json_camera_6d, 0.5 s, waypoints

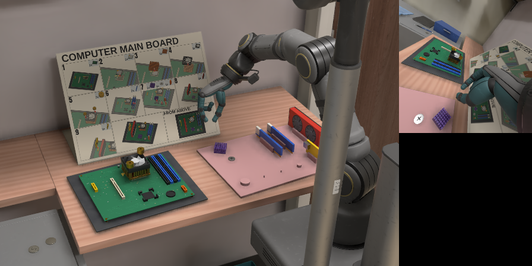R 28 -39 1682, -4 95 30, -99 0 -13, 3, tips 13 28 103, 14 50 104, 5 37 62. Base. Camera 1831, 1 -85 -52
{"arm": {"position": [0.028, -0.039, 1.682], "rotation": [0.123, 0.304, -0.945, -0.991, -0.004, -0.131], "gripper": 0.003, "thumb": [0.013, 0.028, 0.103], "index": [0.014, 0.050, 0.104], "middle": [0.005, 0.037, 0.062]}, "base": [0.000, 0.000, 0.000]}

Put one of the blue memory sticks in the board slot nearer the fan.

{"arm": {"position": [0.225, -0.025, 1.747], "rotation": [0.466, 0.462, -0.754, -0.885, 0.231, -0.405], "gripper": 0.009, "thumb": [0.013, 0.024, 0.104], "index": [0.013, 0.054, 0.105], "middle": [0.005, 0.037, 0.062]}, "base": [0.000, 0.000, 0.000]}
